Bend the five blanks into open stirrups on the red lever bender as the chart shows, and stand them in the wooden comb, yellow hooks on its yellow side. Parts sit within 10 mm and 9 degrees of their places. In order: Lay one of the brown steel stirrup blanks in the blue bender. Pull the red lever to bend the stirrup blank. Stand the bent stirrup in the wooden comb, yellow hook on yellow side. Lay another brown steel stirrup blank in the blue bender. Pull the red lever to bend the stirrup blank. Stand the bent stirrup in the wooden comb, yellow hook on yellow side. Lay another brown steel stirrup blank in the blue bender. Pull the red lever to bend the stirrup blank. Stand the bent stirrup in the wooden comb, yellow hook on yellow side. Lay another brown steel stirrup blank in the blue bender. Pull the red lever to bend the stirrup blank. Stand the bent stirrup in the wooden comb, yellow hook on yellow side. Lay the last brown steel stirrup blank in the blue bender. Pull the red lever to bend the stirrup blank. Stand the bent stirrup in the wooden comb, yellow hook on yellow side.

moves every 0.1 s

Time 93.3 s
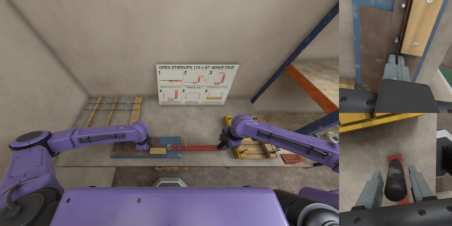C555 R576654302500600500498500400046e635574247 L469666303500600500498500400003e389596282 E500555

hold
hold
hold
R500500500500500500482 L500500500500500500540
L500500500500500500540
L500500500500500500535
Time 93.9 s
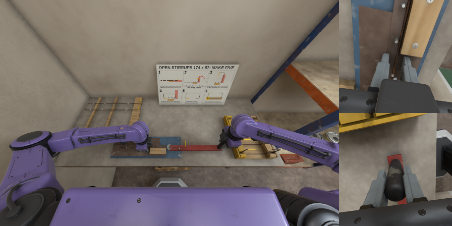C555 R576654302500600500498500400029e635574247 L469666303500600500498500400039e389596282 E500555

R500500500500500500497
hold
hold
R500500502 L500499500
R500500512500497499500 L500493500
R499500526500492498500 L500486500
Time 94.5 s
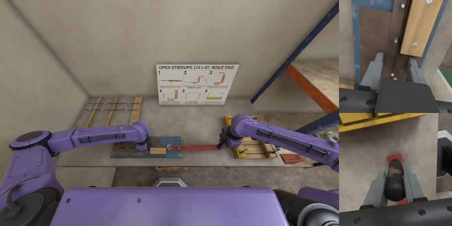C555 R576654302500600500499500400029e635573249 L469666303500600500498500400044e389596282 E500555

R497500546500487497500 L503475501e499492503
R493500564501482496500 L506469502499498500500
R487500581501479495508 L508473505499494499500
R479500588501477495507e462486572 L507484507498488499500
R471500587502477495500e456491569 L507493507497484498500
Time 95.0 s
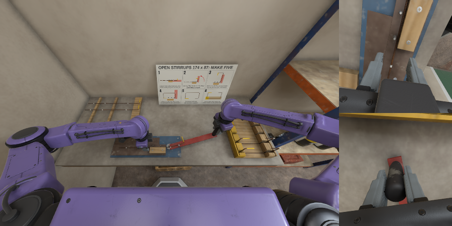C555 R573654326506600501526499403029e627568270 L471655304501600500506500400044e388592286 E500555

R464500582502477495500e452496564 L508497505497482498500
R457500577503477495500e447500560 L510498504498481498500
R451499573503477495500e444505555 L512499504498481498500
R444499570504477496500 L512501505498481498500
R439499566504477496500 L512501505498481498500
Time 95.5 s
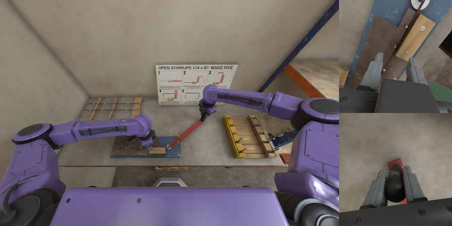C555 R558654353511599506555499416029e608569293 L475655304503600498531497405044e391592288 E500555

R433499560504477496500 L512501505498481498500e509503508
R430499554504477496500 L513501505498481498500
R426499547505477496500 L513501504498481498500
R426499539505477497500e433515521 L513500503498481498500
R421499533505477498500e432516516 L514500502498481498500
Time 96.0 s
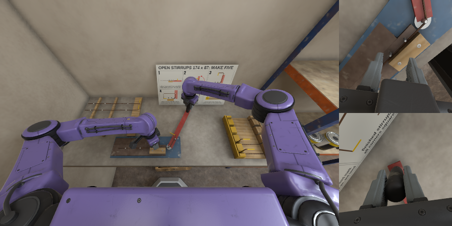C555 R535654372513598515578500438030e583573306 L481655304505600497555494417044e395592292 E500555

R415499528505477498500e428516512 L512500504498481497500
R411499522505477498500e429515506 L511501504498482497500
R411499515505477498500e429515502 L510501504498481497500
R423500508504481498500 L511501503498481498500
R439500503503486499500 L512500503498481498500
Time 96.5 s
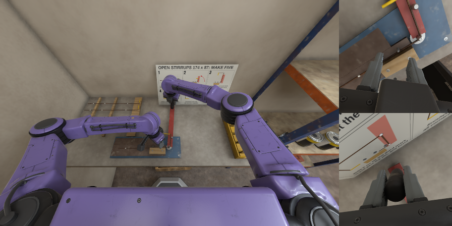C555 R507653379510597524593500463030e559578308 L487654305509600496574491434044e398593294 E500555

R459500500 L512500503498481498500
R476500498501498500500 L512500503499481497500e509502505
R499500498500504501500 L511500503499481497500e509504504
R520500497498510501500 L511500503499481497500
R542500494497515501500 L511500502498482498500
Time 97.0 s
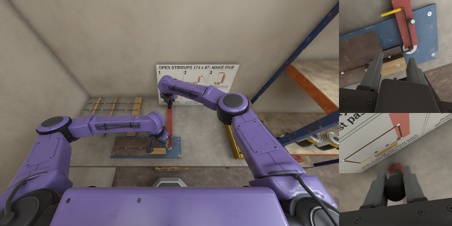C555 R506653378510597524593500462029e557578307 L494654305513599497589487455044e403593295 E500555

R561500490496519502500e552490503 L513499501498482498500
R574500484496522502500e563490498 L517499501498482499500
R578500478496522503500 L519499501499481499500
R575500472496522503500 L518499501499481499500e511502506
R570500467495522503500 L514499501499482498500e510502505
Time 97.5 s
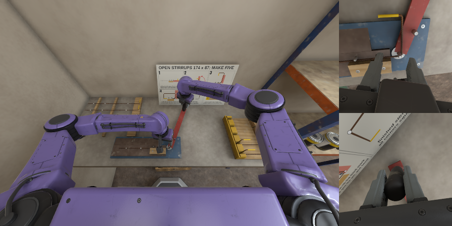C555 R534654371512598516578501437030e579574306 L499654306515599498597485479044e407593298 E500555

R565500462495522503500 L512499501499483498500e508503504
R561500458495522503500 L510499501499485498500e507502503
R558500453496522503500 L509499500499488499500
R555500448496522503500 L506499500499491499500
R551500444496523503500
